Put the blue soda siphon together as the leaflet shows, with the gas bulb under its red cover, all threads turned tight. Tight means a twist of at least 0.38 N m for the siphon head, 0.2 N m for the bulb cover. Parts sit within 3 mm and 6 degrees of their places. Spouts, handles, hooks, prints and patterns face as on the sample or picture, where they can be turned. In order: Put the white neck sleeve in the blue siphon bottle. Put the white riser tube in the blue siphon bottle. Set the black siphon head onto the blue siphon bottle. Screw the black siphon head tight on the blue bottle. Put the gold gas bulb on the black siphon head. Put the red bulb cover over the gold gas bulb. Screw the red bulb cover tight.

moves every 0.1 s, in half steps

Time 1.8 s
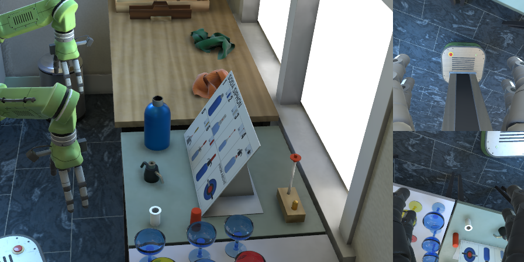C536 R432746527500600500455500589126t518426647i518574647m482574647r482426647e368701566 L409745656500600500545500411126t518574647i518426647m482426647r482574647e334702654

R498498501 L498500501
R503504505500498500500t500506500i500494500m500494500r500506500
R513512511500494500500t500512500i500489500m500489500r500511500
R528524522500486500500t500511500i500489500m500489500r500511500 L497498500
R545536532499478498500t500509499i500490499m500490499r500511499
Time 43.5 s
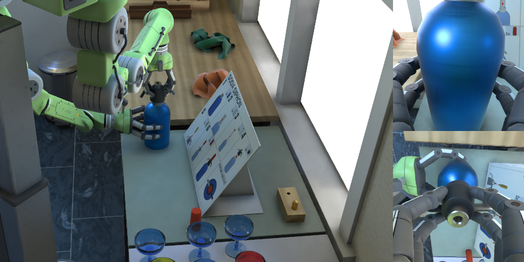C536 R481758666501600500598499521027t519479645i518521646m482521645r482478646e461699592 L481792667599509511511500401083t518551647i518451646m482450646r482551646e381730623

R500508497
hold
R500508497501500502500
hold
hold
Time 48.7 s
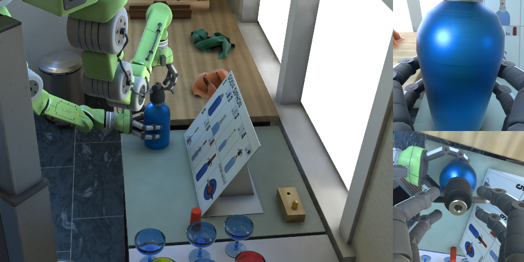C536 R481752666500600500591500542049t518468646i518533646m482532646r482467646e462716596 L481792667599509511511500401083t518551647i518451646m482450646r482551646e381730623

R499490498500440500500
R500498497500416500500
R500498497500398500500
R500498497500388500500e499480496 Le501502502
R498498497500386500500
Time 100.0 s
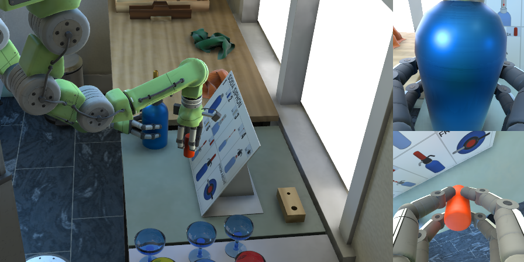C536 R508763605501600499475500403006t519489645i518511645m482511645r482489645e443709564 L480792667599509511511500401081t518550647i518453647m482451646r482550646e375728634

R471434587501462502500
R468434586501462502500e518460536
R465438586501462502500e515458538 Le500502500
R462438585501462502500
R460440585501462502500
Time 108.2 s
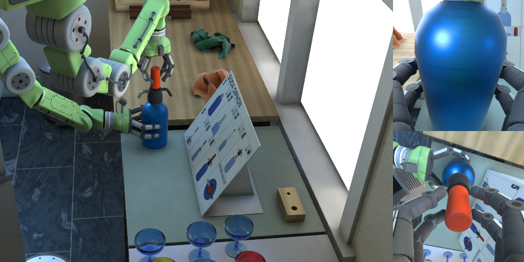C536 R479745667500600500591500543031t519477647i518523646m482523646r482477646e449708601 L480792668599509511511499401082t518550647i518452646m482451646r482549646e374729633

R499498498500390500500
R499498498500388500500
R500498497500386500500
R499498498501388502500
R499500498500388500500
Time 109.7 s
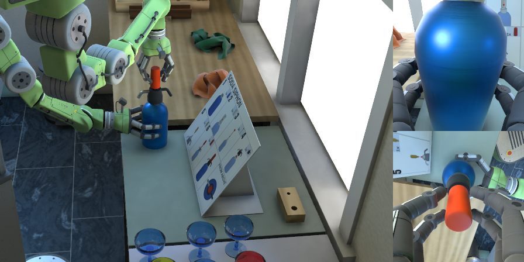C536 R479745667500600500406500467031t519477647i518523646m482523646r482477646e448696598 L480792668599509511511499401082t518550647i518452646m482451646r482549646e375728634

R499498498500388500500
R499498498500386500500
R499498496500388500500
R499498498500388500500
R499500498500388500500
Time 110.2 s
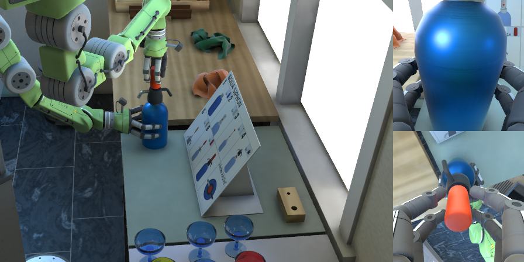C536 R479745667500600500489500401031t519477647i518523646m482523646r482477646e447691597 L480792668599509511511499401082t518550647i518452646m482451646r482549646e375728634

R499498498502388499500
R499498498502386499500
R499498498500388500500
R498498497500388500500
R499498498500388500500
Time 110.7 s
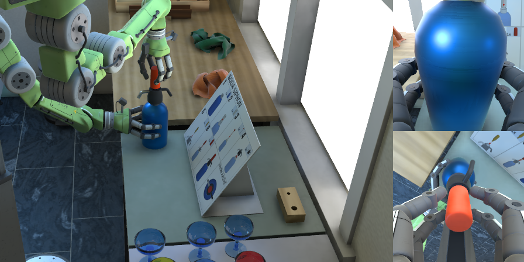C536 R479745667500600500579500438031t519477647i518523646m482523646r482477646e447686597 L480792668599509511511499401082t518550647i518452646m482451646r482549646e375728634

R499500498500390500500
R499498498500404500500e501496502
R500498497500426500500
R499500496500458500500e501510502
R499498498
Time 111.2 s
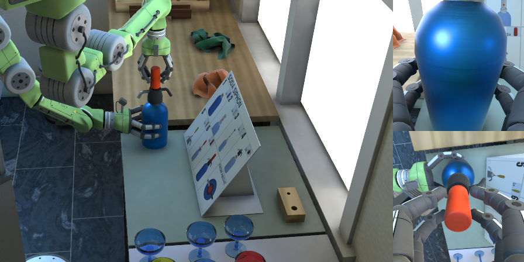C536 R479745667500600500600500508031t519477647i518523646m482523646r482477646e447685597 L480792668599509511511499401082t518550647i518452646m482451646r482549646e374729633

hold
hold
Rt500503500i500498500m500498500r500502500
Rt500509500i500492500m500492500r500508500
Rt500506500i500494500m500495500r500505500
Rt500505498i500492498m500492498r500507498 Lt500481499i500533495m500534495r500464494
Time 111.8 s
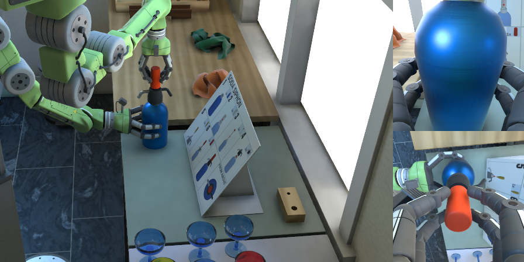C536 R479745667500600500600500509019t519483647i518518646m482518647r482482646e447686597 L480792668599509511511499401082t518550647i518452646m482451646r482549646e374729633

Rt500502500i500499500m500498500r500501500
Rt500504501i500496501m500496501r500504501
Rt500503501m500497501r500502501
Ri500496500r500504500
Rt500505497i500494497m500493497r500506497
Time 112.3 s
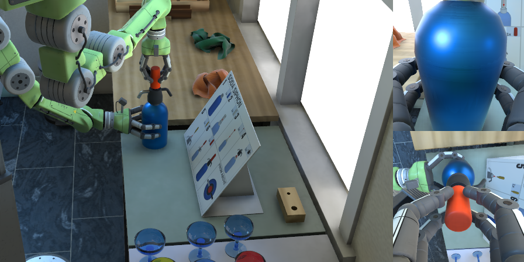C536 R479745667500600500600500509011t519487647i518514647m482514647r482485647e447686597 L480792668599509511511499401082t518550647i518452646m482451646r482549646e374729633

Rt500511495i500487493m500485493r500514493
Rt500512494i500484492m500482491r500517492
Rt500512494i500483492m500482491r500517492
Rt499513494i500482491m500481491r500519491
Rt499513494i500481491m500480491r500519491
Rm500480490
Rm500481490
Ri500482491
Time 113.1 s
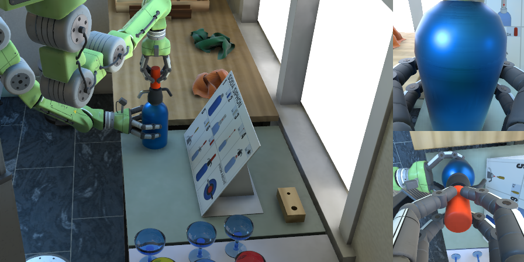C536 R479745667500600500600500509003t519491645i518510645m482510645r482489645e447686597 L480792668599509511511499401082t518550647i518452646m482451646r482549646e374729633

R498494497t499511495i500483492m500482491r500518492
hold
Rm500483492r500517492
Rt499510495i500484492m500484492r500516492
Ri500485493r500515493
Rm500485493
R498494497500514500500t499509496i500486493
R498494497500540500500r500514494
R499494498500570500500
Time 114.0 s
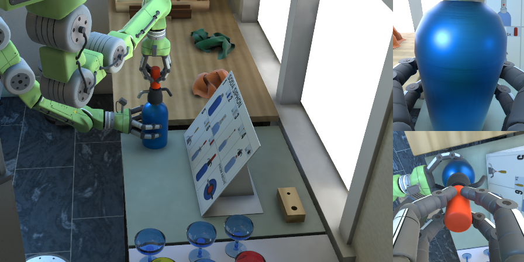C536 R479745667500600500599500490004t519490645i518510645m482510645r482489645e447686596 L480791668599508511511500401081t518550647i518452646m482451646r482549646e374729633

R499494498500594500500
R500494497502606499500t499509496i500487494m500486494
R498494497502610499500
R498496497500612500500m500487494r500513494
R499496498500614500500t499508496i500488494
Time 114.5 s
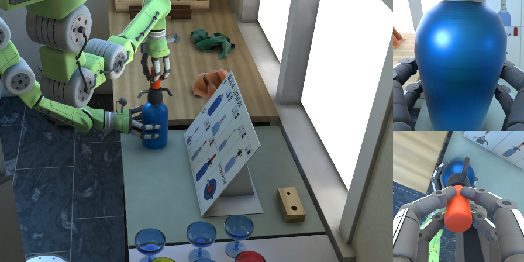C536 R479745667500600500548500412004t519490645i518510645m482510645r482489645e447691597 L480791668599509511511500401082t518550647i518452646m482451646r482549646e374729633

R499496498500612500500i500488495r500512495
R499494498500612500500m500488494
R498496497500612500500
R498496497500612500500
R498496497500612500500
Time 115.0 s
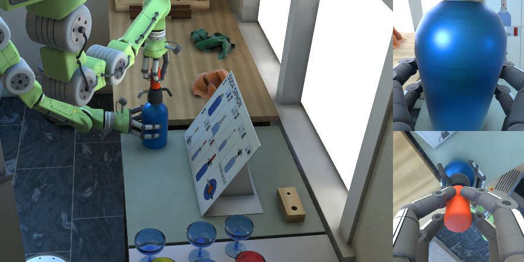C536 R479745667500600500451500413004t519490645i518510645m482510645r482489645e448696597 L480792668599509511511500401081t518550647i518452646m482451646r482549646e374729633

R499494498500612500500
R499496498500612500500
R499496498500612500500
R499496498500612500500
R498496497500612500500
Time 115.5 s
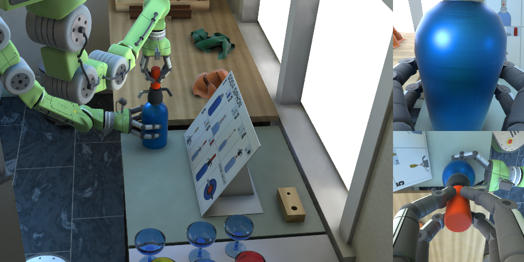C536 R479745667500600500400500496004t519490645i518510645m482511645r482489645e448701598 L480791668599509511511500401081t518550647i518452646m482451646r482549646e374729633

R498496497498612501500
R499496498500612500500
R500496497500612500500
R500496497500612500500
R498496497500612500500
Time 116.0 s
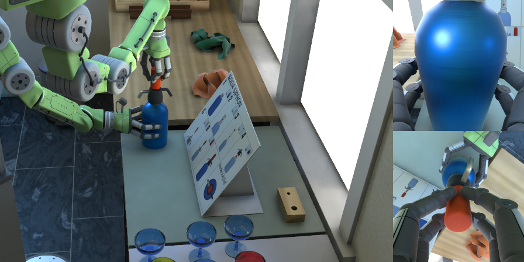C536 R479746667500600500443500583004t519490645i518510645m482511645r482489645e449705600 L480791668599509511511500401082t518550647i518452646m482451646r482549646e374729633

R498496497500612500500
R499496498500612500500i500487494m500486494r500513494e503504505
R500496497500614500500
R498496497500614500500e503498500
R498496497502612499500
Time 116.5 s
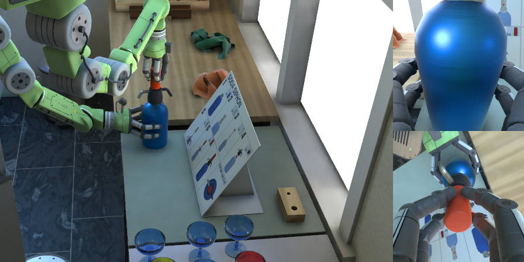C536 R479746667500600500541500591004t519490645i518510645m482511645r482489645e449707600 L480791668599509511511500401081t518550647i518452646m482451646r482549646e374729633

R498496497502610499500e500496500 Le505498504
R499496498500612500500
R499496498501604502500
R500496497500586500500
R499496496500558500500
